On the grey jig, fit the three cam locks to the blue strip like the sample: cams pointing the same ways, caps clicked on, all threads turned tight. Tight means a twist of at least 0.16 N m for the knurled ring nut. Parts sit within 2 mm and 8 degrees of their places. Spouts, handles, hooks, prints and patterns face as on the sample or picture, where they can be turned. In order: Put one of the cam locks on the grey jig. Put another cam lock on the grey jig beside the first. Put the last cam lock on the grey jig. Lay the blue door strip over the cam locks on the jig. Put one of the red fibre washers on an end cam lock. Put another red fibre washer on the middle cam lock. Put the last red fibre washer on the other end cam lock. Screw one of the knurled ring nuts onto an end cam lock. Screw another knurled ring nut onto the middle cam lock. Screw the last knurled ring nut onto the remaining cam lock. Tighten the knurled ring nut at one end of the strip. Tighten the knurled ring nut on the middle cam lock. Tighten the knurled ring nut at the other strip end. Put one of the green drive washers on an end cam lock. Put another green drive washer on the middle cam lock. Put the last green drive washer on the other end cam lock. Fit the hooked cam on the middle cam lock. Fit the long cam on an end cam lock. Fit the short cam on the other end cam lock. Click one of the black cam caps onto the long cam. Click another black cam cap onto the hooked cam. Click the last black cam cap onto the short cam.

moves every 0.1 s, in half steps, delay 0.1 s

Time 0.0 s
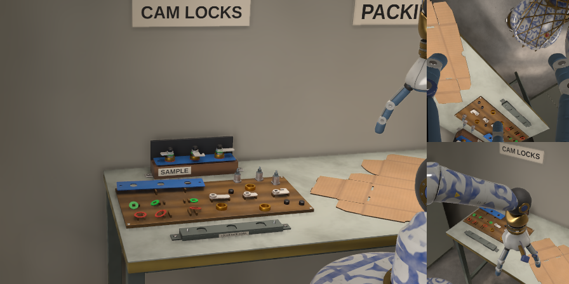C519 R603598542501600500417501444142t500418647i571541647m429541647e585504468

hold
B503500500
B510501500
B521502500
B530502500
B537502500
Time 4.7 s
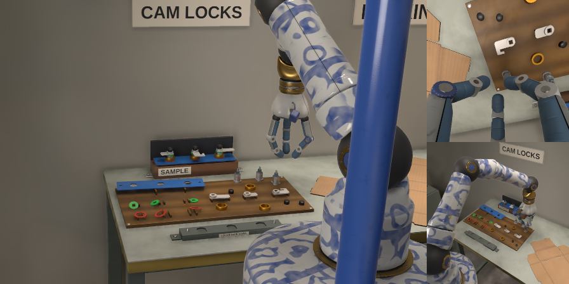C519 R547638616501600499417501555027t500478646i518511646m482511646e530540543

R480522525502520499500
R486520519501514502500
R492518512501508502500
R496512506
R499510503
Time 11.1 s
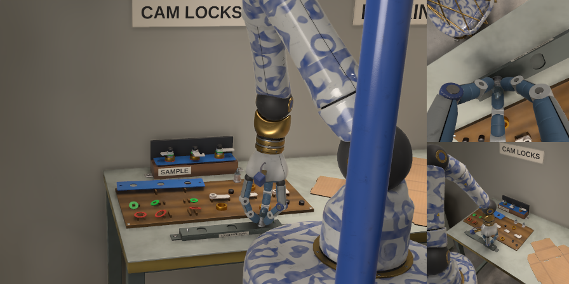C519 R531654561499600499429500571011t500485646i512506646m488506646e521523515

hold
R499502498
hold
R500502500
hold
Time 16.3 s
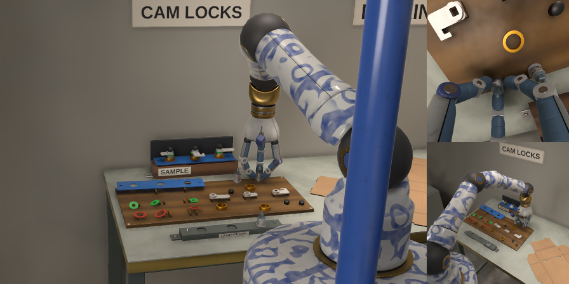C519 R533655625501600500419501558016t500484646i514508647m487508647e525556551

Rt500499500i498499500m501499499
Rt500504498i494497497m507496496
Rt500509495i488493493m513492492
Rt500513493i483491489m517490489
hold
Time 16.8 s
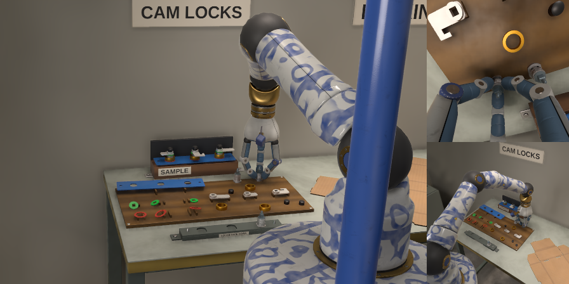C519 R533655625501600500419501558011t500485646i512506646m489506646e525556551

hold
R500482494i485492491
R495468483m515491491
R486470450498502501500
R478484414495506504500e470446447
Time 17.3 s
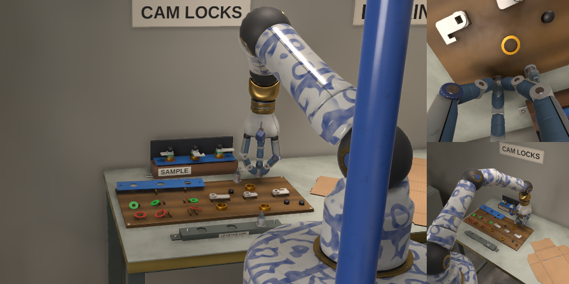C519 R532651620500600500419500559011t500486646i512507646m489506646e524550547

R471492393493508505500e468442437
R470496389495508504500
R471498391495508504500
R470498389493508503500
R470498389493508503500
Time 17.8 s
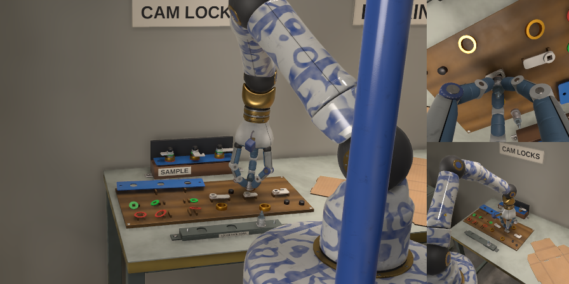C519 R523649589496600496424499565011t500486646i512507646m489506646e518535530

R470498389493506505500
R471498391493506505500e497460441
R471498391493508505500e498466442
R473500403493506503500
R480500420494504502500
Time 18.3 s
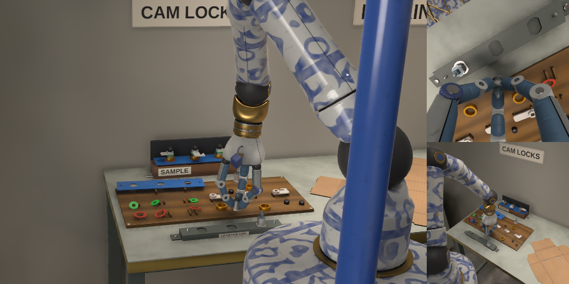C519 R516649564492599493428499570011t500486646i512507646m489506646e519524514

R488506449496504502500
R493512473
R498510490
R499504498498500501500
hold
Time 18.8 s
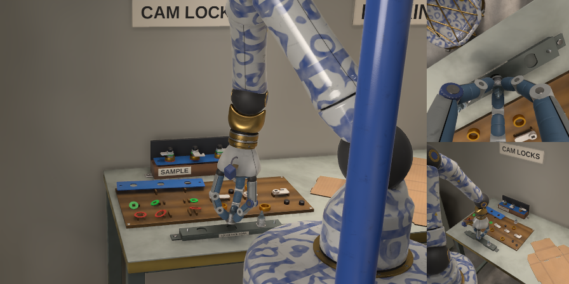C519 R514650556491599491429500571011t500486646i512507646m489506646e519522512

hold
R501508502
R503516501
R501514502
R500508500
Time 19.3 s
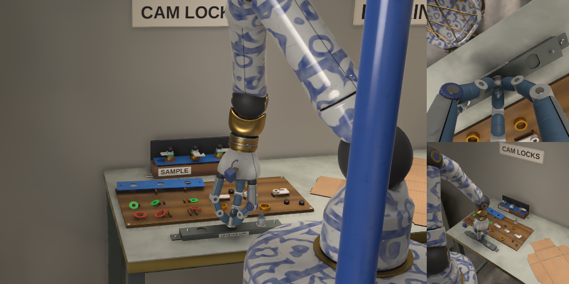C519 R514653557491599491429500571011t500486646i512507646m489506646e518524514

R503504503501500502500
R506502504502500499500
R503500503506500493500
R497500499512500487500
R497500497514500486500t500508496i490494494m510494494
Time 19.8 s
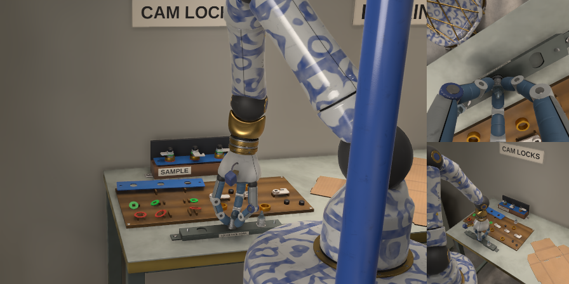C519 R515654557496600497429500571011t500486646i512506646m489506646e516524511

R497500497510500487500
R497502497506500493500
hold
R499502498
R499502498
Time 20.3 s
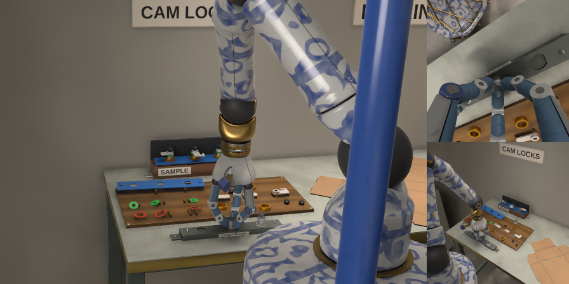C519 R514654557501600501429500571011t500485646i512506646m489506646e514525507

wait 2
Rt500506497i492495496m508495496
Rt500502499i497498499m503498499
R500500500t500499500i501500500m499500500
Rt500499500i501501500m499501500
Rt500498500i502501500m498501500
Rt500498500m498501500
Ri502501500
Rm498501500
R500498500t500499500i502502500m497502500
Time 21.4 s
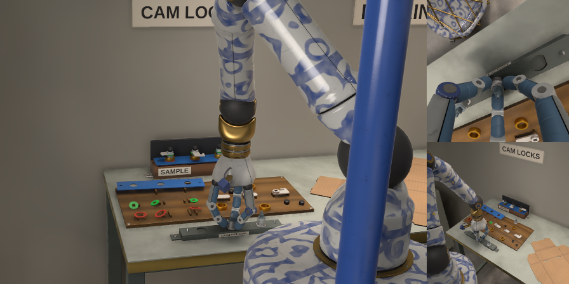C519 R514654557501600500429500571019t500482646i515508646m485508647e514525508

R500482500t500496500i504503500m495503500
R500464506
R503456533m497502500
R505458565e497506510
R507472592
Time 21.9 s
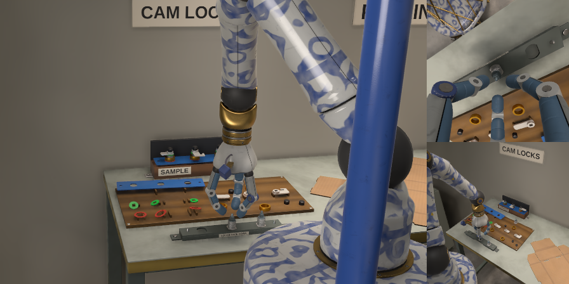C519 R515646563500600500429500571028t500478646i519511646m481511647e515523507

R508486605
R509494611
R509496611
R509496611502498499500
R508494609
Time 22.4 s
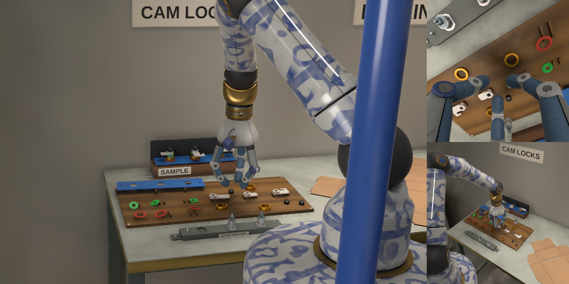C519 R517644592501600499429501570028t500478646i519511646m481511647e514534524

R507494612e507556571
R508494609e513560568
R507496597e519556563
R507498581e522548554
R503504550e514534535
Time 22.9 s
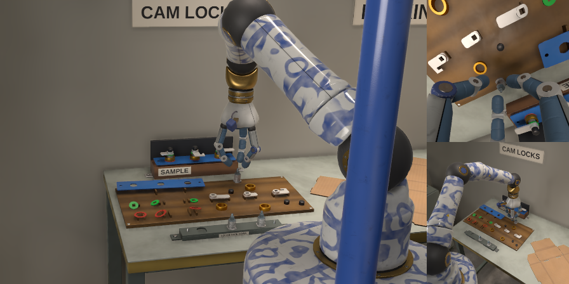C519 R519643618501600499428502570028t500478646i519511646m481511647e518549542

R501512523
R499510509
R499504503
hold
hold
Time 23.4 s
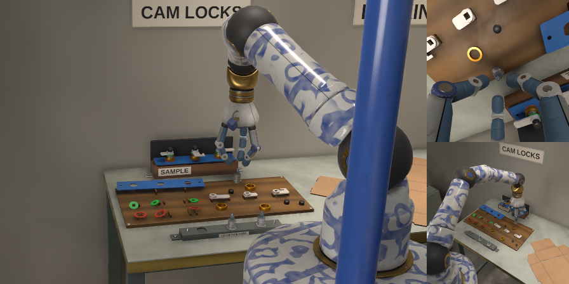C519 R519645621501600500428501570028t500478646i519511646m481511647e519552544

hold
R500510500
R500524500501500502500
R500538500
R500544500
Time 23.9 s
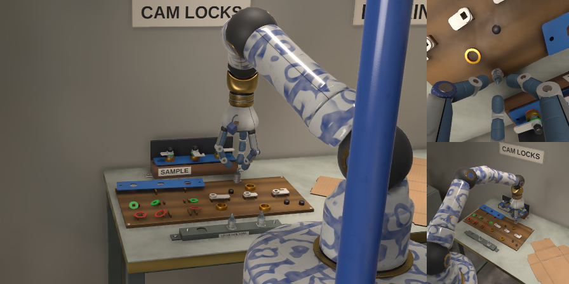C519 R519651621500600500428500570028t500478646i519511646m481511647e518554545

R499538498
R500524500
hold
R500502500
Rt500502500i498499500m503499500
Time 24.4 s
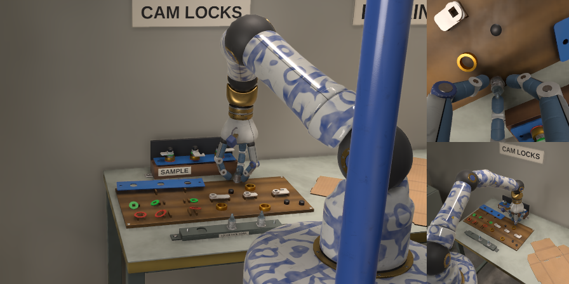C519 R519655621500600500428500570028t500478646i519511646m481511647e518557546

Rt500504500i496498500m505497500
hold
Rt500504500i496498500m505497499
Rt500504500i496498500m505497499
Rt500504500i496498500m505497500
Rt500504500i496498500
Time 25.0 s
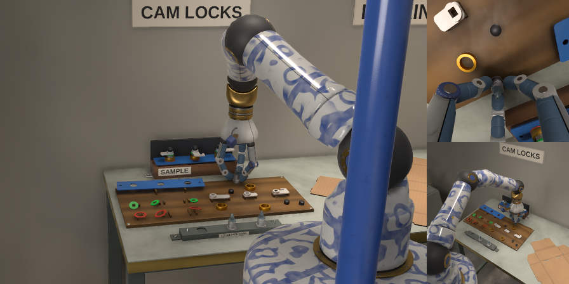C519 R519655621500600500428500570016t500484646i514508647m487507646e518557546

Rt500499500i499499500m501500500
Rt500504498i493496496m506496496
Rt500509495i487492492m512493492
Rt500513494i484491490m516491490
Rt500509496i490494494m510495494
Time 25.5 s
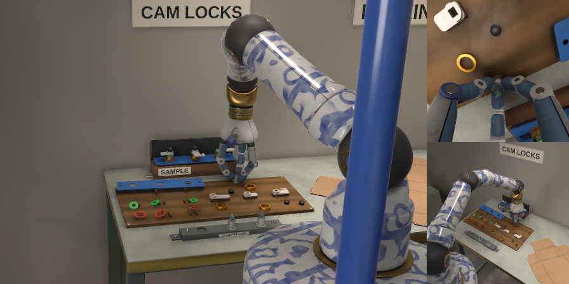C519 R519655621500600500428500570011t500485646i512507646m489506646e518557546

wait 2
R500482494
R497468482
R486470450498500501500
R474484415495500504500e475446443
R470494394495500504500i489494494m511494494
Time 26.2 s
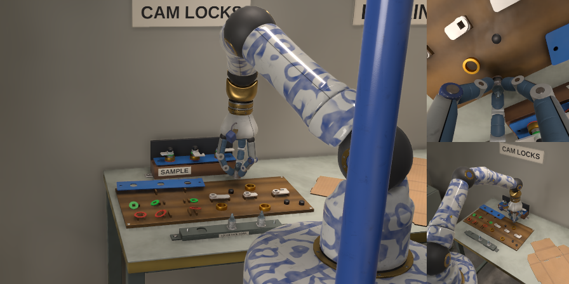C519 R517650614499600500428500570011t500485646i512507646m489506646e515548539

R467496388495500504500t500510495i488493493m512493493
R467498388493500505500t500511495i486492492m514492492
R468498390493500505500t500511494i485491491m515492491
R468498390493500505500e493456436
R468498390493500505500
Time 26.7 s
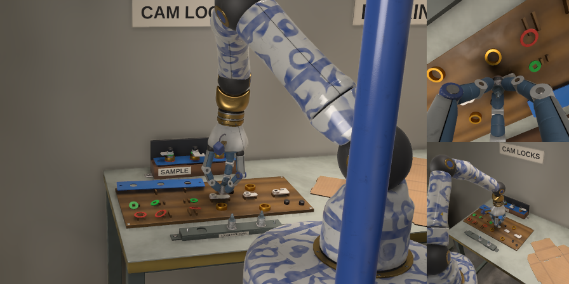C519 R509649585494600497429498570011t500486646i512507646m489506646e512533521

R467498388493500505500
R469498392495500504500
R473498401495500504500
R477498417495500504500t500509496i488493493m512493493
R485506448t500510495i486492492m514492492e498492475
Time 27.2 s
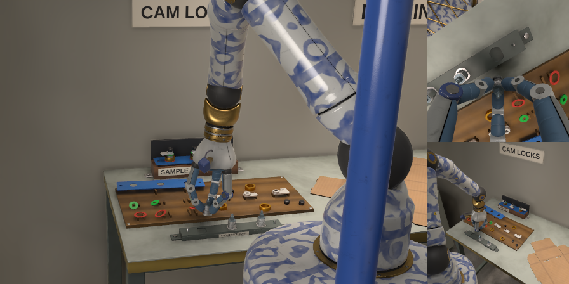C519 R500649556490599493429497571011t500486645i512507646m489506646e515524507

R492512475t500507497i490494495m510494495
R496512491
R499504498498500501500
Rm510494494
hold
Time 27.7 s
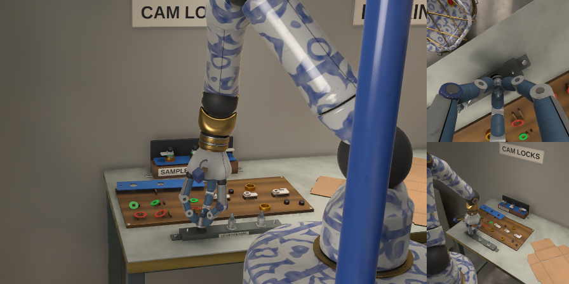C519 R498651552489599492429498571012t500485646i512507646m489506646e514524506

R500500500
R500506500
R500514500499502498500
R501514502
R501510502
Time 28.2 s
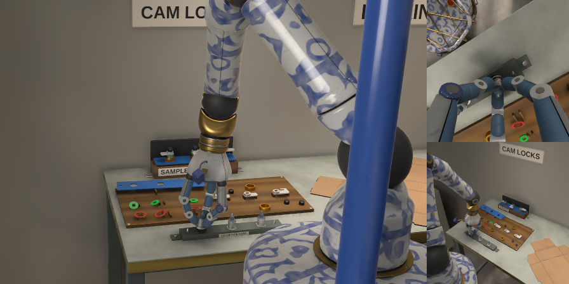C519 R498653552490599492430499571011t500485646i512507646m489506646e512526507

R503504503
R506502504502500499500
R503500501508500493500
R499500498512500487500
R497500497514500486500
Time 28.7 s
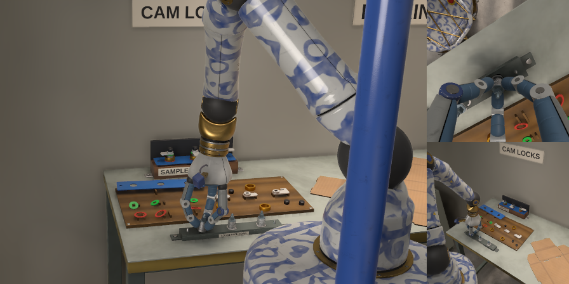C519 R499654553493600495430499571012t500485646i512507646m489506646e510526504

R497500497510500487500
R497502497505500491500
R497504499503500497500
hold
hold
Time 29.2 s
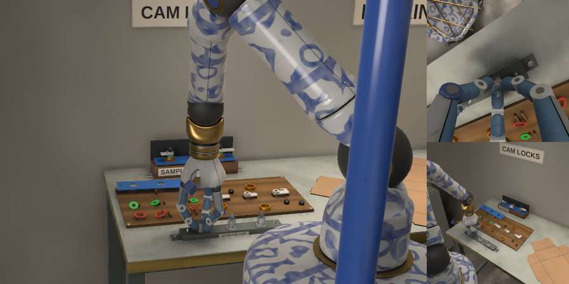C519 R498654553501600501430500571012t500485646i512507646m489506646e507528500

R499500498
hold
R500500500
hold
Rt500506497i493495496m507496496
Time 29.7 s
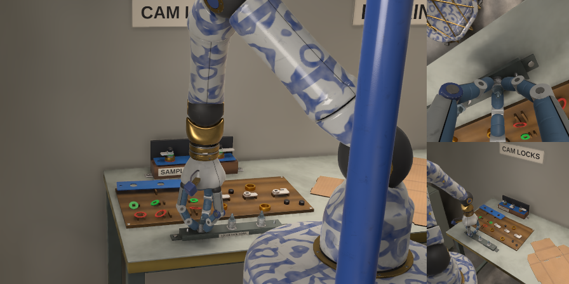C519 R498654552501600501430500571013t500484646i513507646m488506646e507528500

Rt500502499i497498499m503498499
Rt500499500i501500500m499500500
Rt500499500i501501500m499501500
Rt500498500i502501500m498501500
Rt500498500i502501500
Rm499501500
Ri502501500m497502500
R500498500t500498500i502502500m496503500
R500484500t500493500i507504500m491505500
R501466502t500487500i511507500m488507500
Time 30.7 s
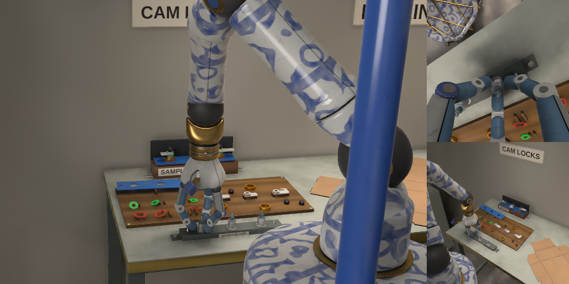C519 R498652553501600502430500571027t500478646i519511646m481510646e508527499

R496444510t500483500i515509500m485509500
R487434527498504501500t500482500i517510500m484510500
R476456553498516501500t500483500i517510500m484510500e489510505
R464488577500526500500t500488500m488507500
R458506588500528500500
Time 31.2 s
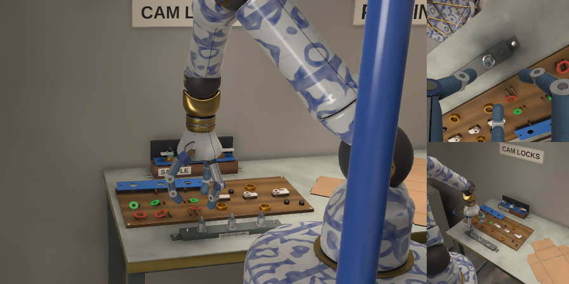C519 R492642565501600501439500579076t500454646i540523647m461523646e507528499

R459510590500528500500
R460510592500528500500
R459510590503526501500
R458510588503526501500e478566557
R459510590501526502500e483574563
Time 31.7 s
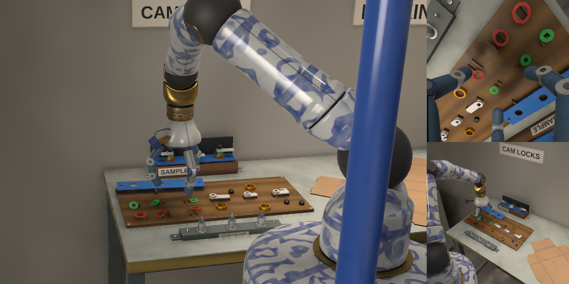C519 R483645586502600500458500591079t500452646i541524646m459524646e499544515

R457512591501526502500
R459510590501526502500
R464508577502524504500
R472508563503520503500
R483512537503512503500
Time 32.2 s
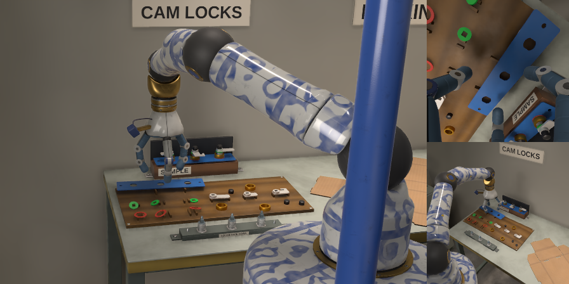C519 R473648607502600500479501598079t500452646i541524646m459524646e500563533

R492516518
R496510506501500502500
hold
R500502500
hold
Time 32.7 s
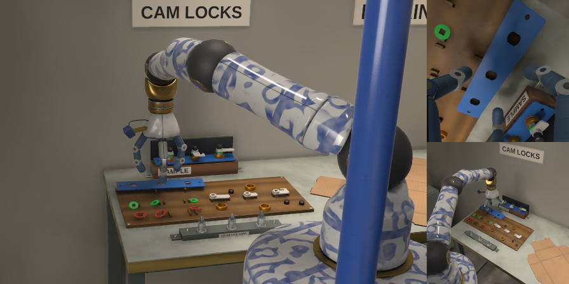C519 R472650609501600500480500598079t500452646i541524646m459524646e501567535

hold
R500506500
R499514498
R499524498
R501528497t500503500i498499500m502499500
R502522499i496498500m504498500
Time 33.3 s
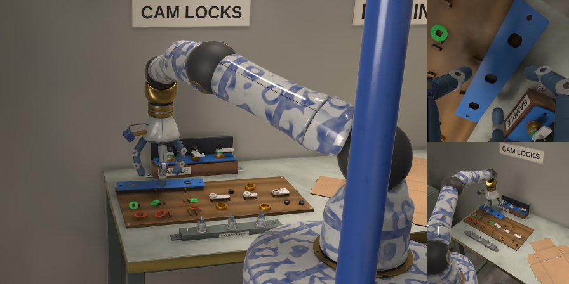C519 R472654608501600500480500598079t500452646i541524646m459524646e501569535

R500514500t500507499i491494499m510494499
R500506500t500502500i498499500m502499500
Rt500499500i501500500m499501500
Rt500498501
hold
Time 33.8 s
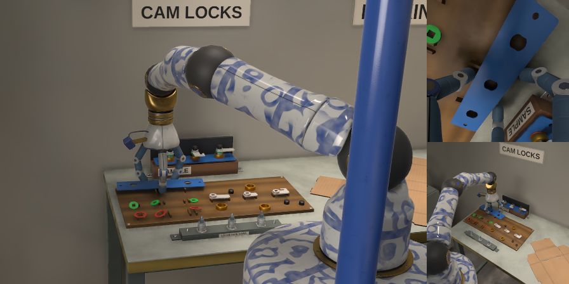C519 R472657608501600500480500598071t500456646i538522646m463522646e501569535

Rt500503500i498499500m502499500
Ri496498500m504498500
Rt500506499i491495499m508495499
Rt500501500i499500500m501499500
Rt500505499i496498499m504497499
Rt500507499i495496499m505496499
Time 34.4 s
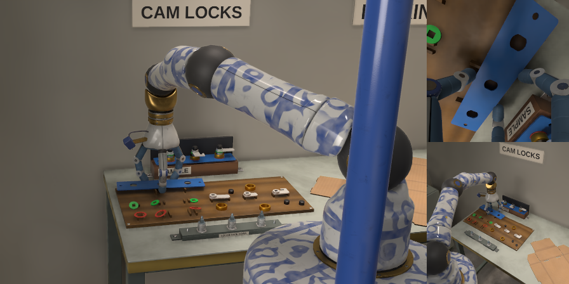C519 R472657608501600500480500598062t500459646i533520646m467520646e501569535

Rm506495499
Rt500508499i494494499m507495499
hold
Rt500511498i493493498m507494498
Rt500512498m505493499
hold
Rt500510498i497493499m503492499
R502498499
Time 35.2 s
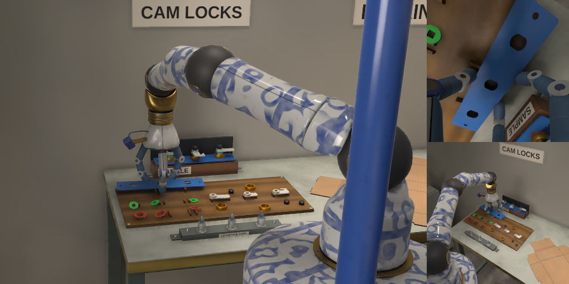C519 R472656608501600500480500598057t500459647i529519646m471519646e501569535

R506488493
R515476483
R535474458i498492499m502492499e485442452
R555478432500498500500e484424433
R567482416500496500500e492416428
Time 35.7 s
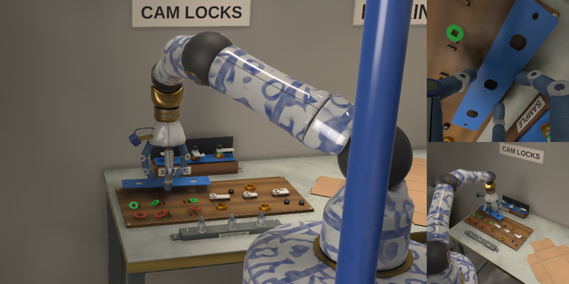C519 R481651598500600501480499598058t500459647i530518646m470519646e498558526

R570484413e505418433
R570484413499496498500t500511498i499492499m502492498e511424437
R570482413e518430443
R571482415497496499500e524434447
R571484415
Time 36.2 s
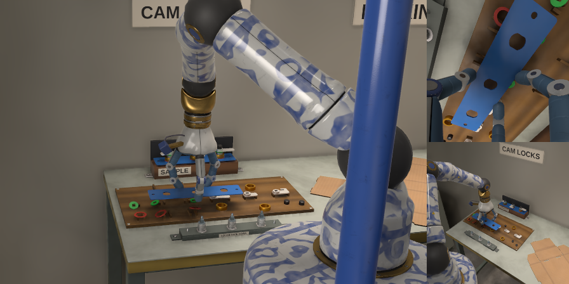C519 R497647578499600502477498597058t500458647i530518646m471518646e502537510

R569484416499498498500m500492499
R566488417499498498500
R555508432
R539528454497498497500
R521534476e494508507
